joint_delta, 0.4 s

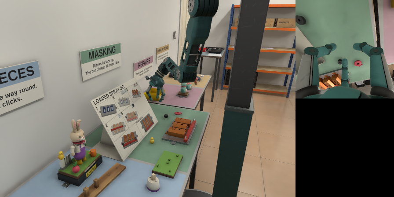R joints 52 13 84 41 -95 94, 374 -256 93, 3 0 -100, -79 -61 -2, 52, tips 0 -34 152, 30 17 152, -30 17 152. Torso joints 811. Base. Camera -89 993 601, 36 -86 -36, -92 -39 0

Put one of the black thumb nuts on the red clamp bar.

R342576384491567569500t500500500i500500500m500500500 B500500500
